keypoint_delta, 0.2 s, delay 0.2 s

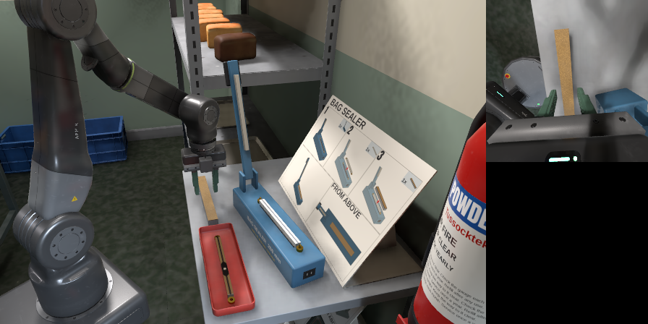R -109 558 824, 0 100 0, 97 0 24, 40. Camera 609, -1 50 87, 100 1 0

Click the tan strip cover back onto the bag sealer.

R500534500501500501501499501
